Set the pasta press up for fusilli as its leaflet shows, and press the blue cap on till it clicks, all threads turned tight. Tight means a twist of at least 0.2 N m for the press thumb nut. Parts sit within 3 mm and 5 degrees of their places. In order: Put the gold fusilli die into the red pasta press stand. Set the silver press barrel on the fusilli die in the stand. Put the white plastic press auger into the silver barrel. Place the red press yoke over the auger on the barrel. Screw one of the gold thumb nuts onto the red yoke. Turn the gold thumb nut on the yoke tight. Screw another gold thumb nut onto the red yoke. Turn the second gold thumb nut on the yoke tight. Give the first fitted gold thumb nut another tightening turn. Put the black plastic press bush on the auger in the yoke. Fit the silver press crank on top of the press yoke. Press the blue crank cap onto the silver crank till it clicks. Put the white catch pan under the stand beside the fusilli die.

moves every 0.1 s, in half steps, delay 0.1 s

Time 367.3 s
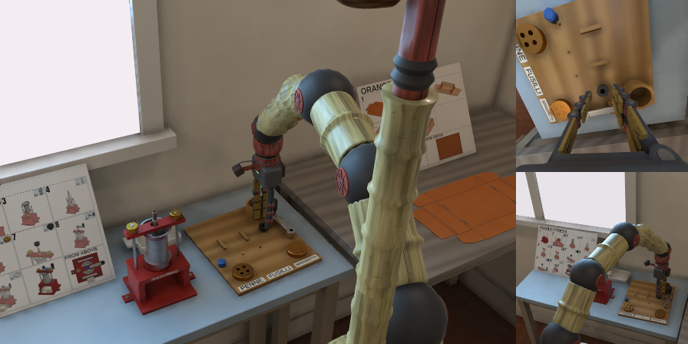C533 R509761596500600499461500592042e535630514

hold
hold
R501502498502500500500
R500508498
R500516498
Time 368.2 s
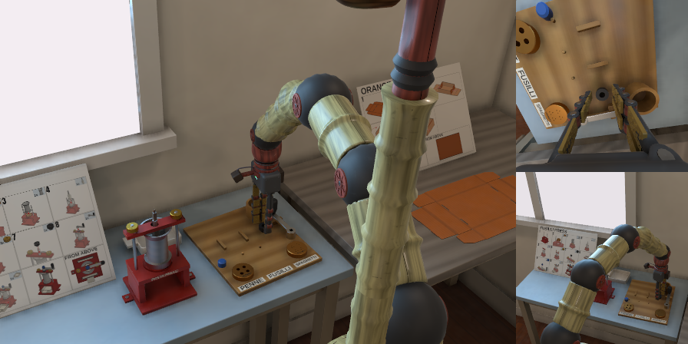C533 R509766596500600500461500592042e534633515

hold
hold
R501496496500500500460
R501496496500500500460
R501496496500500500460
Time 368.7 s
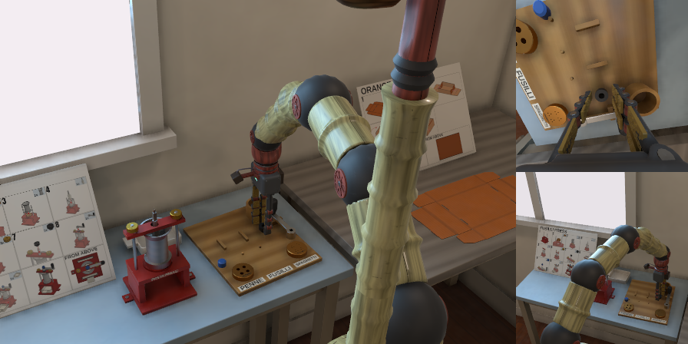C533 R509766596500600500461500592042e534633515

R500496498
hold
R500496498502500500461
hold
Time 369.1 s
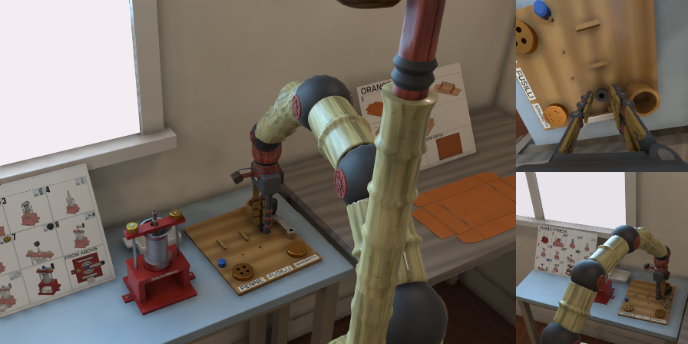C533 R509766596500600500461500592032e534633515

hold
hold
hold
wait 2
R501488496
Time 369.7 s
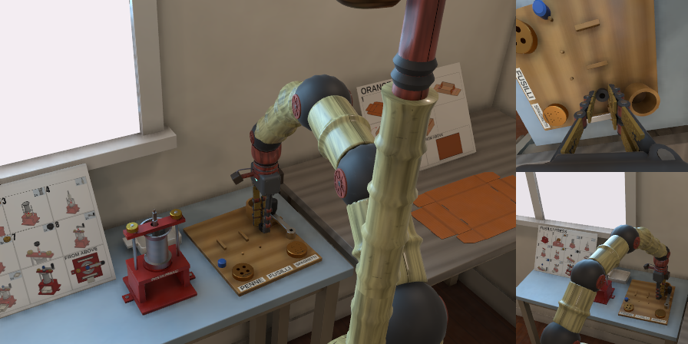C533 R509766596500600501461500592026e534633515

R499476496
R492456492500496502500
R484438485500492500500
R469422475500488500500
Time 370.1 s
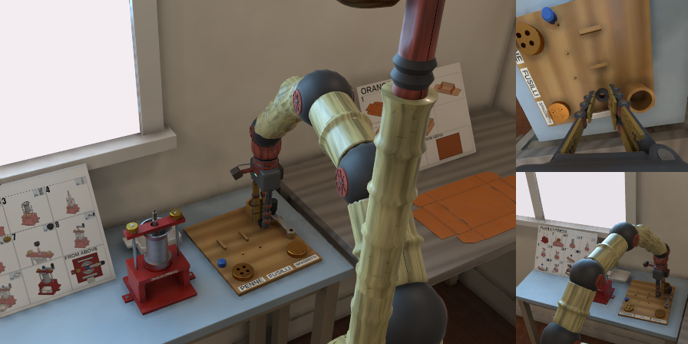C533 R507759595500600501459499591026e534627512

R453414462498484500500
R443412452498482500500
R437414448498482500500
R437416446500482500500
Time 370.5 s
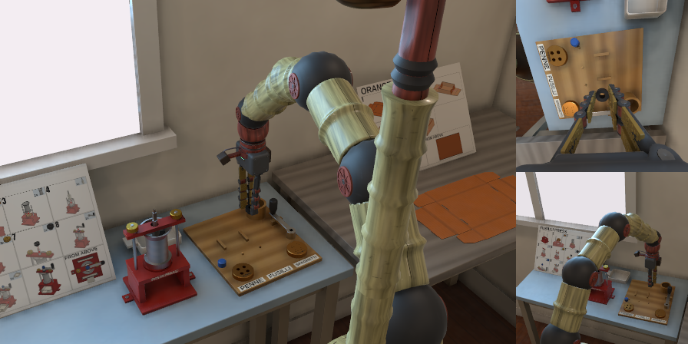C533 R496741586500600501448499585026e530614503

R436414444498480499500
R440412443498480499500
R442412442498480500500
R442412442498482500500
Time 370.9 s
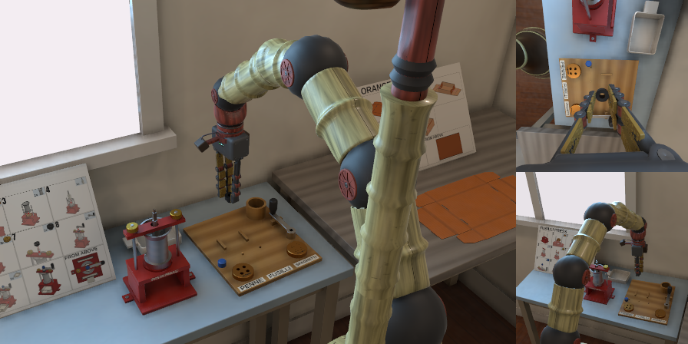C533 R485726576500600501437499578026e527606494

R442412442498484500500
R440414441498488500500
R437422437498490500500
R430434433
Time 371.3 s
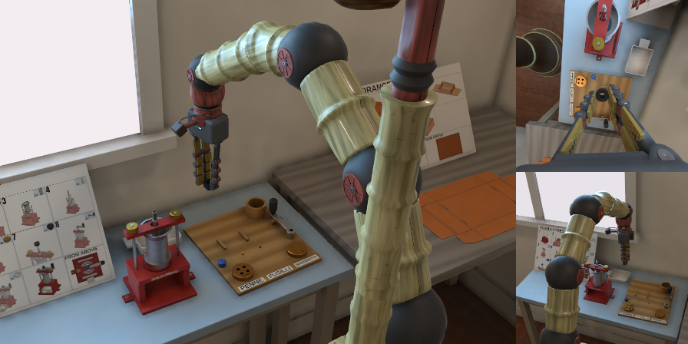C533 R471706562500600501429499570026e524594480

R425448432
R421470431
R422494435
R435512448
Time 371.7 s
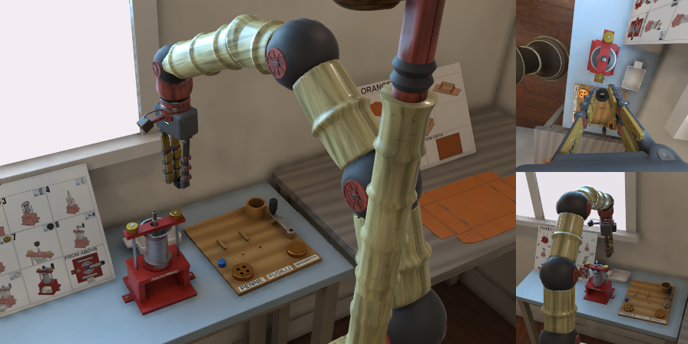C533 R456700549500600501428500570026e520592474

R453522462
R476522479
R492514492
R501506498
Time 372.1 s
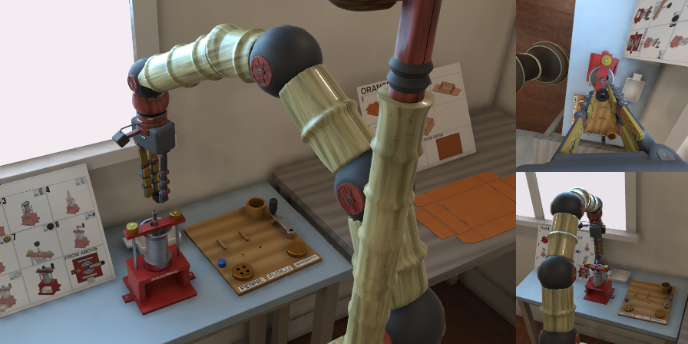C533 R447705542500600500428500570026e514594472

hold
hold
hold
hold
hold
